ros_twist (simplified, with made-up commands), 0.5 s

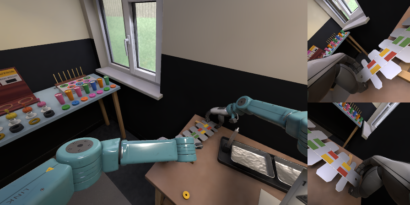R 633 -412 28, 0 0 -100, 89 46 0, 49, tips 15 15 124, 24 79 125, 6 79 125. L 461 -88 29, 0 0 -100, -88 -47 0, 35, tips 16 -21 124, 24 -71 125, 7 -71 125. Base. Head -6 36. Camera 154 -9 562, 80 -8 -59, -10 -99 0

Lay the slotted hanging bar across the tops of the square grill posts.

right_twist: {linear: {x: 0.000, y: 0.000, z: 0.000}, angular: {x: 0.00, y: 0.00, z: 0.00}}
right_gripper: {position: 0.023}
right_thumb: {thumb_x: 0.000, thumb_y: 0.009, thumb_z: 0.000}
right_index: {index_x: 0.000, index_y: -0.008, index_z: 0.000}
right_middle: {middle_x: 0.001, middle_y: -0.008, middle_z: -0.001}
left_twist: {linear: {x: 0.000, y: 0.000, z: 0.000}, angular: {x: 0.00, y: 0.00, z: 0.00}}
left_gripper: {position: 0.020}
left_thumb: {thumb_x: 0.000, thumb_y: 0.000, thumb_z: 0.000}
left_index: {index_x: 0.000, index_y: 0.000, index_z: 0.000}
left_middle: {middle_x: 0.000, middle_y: 0.000, middle_z: 0.000}
cmd_vel: {linear: {x: 0.000, y: 0.000}, angular: {z: 0.000}}
head: {pan: 0.00, tilt: 0.00}
